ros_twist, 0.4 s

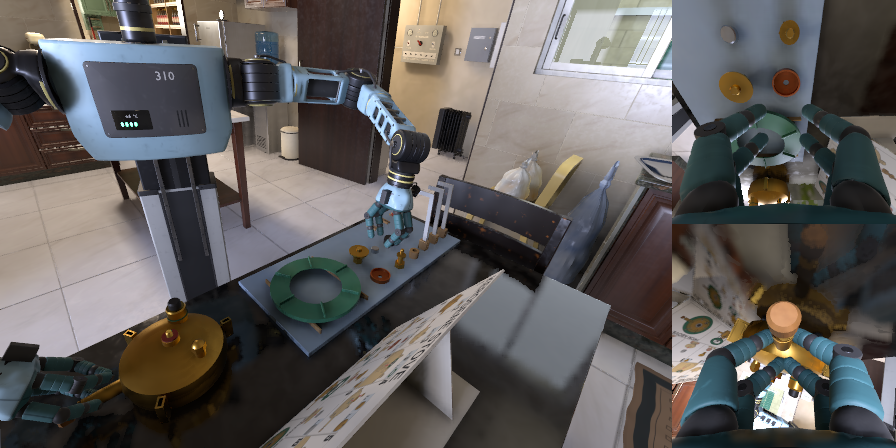R 495 -131 818, -5 78 -63, -88 -33 -34, 15, tips 18 -16 130, 19 15 130, -19 5 131, -19 -5 131. L 370 459 901, 6 -17 -98, 95 31 0, 36, tips 19 26 131, 19 -26 131, -19 -26 131, -19 26 131. Base. Camera 892 78 1302, -78 37 -51, 40 92 5

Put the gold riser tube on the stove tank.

right_twist: {linear: {x: 0.000, y: 0.001, z: 0.000}, angular: {x: 0.00, y: 0.00, z: 0.00}}
right_gripper: {position: 0.000}
right_thumb: {thumb_x: 0.000, thumb_y: 0.000, thumb_z: 0.000}
right_index: {index_x: 0.000, index_y: 0.000, index_z: 0.000}
right_middle: {middle_x: 0.000, middle_y: 0.000, middle_z: 0.000}
right_ring: {ring_x: 0.000, ring_y: 0.000, ring_z: 0.000}
left_twist: {linear: {x: -0.018, y: 0.098, z: -0.087}, angular: {x: -0.01, y: 0.01, z: 0.04}}
left_gripper: {position: 0.036}
left_thumb: {thumb_x: 0.000, thumb_y: 0.000, thumb_z: 0.000}
left_index: {index_x: 0.000, index_y: 0.000, index_z: 0.000}
left_middle: {middle_x: 0.000, middle_y: 0.000, middle_z: 0.000}
left_ring: {ring_x: 0.000, ring_y: 0.000, ring_z: 0.000}
cmd_vel: {linear: {x: 0.000, y: 0.000}, angular: {z: 0.000}}
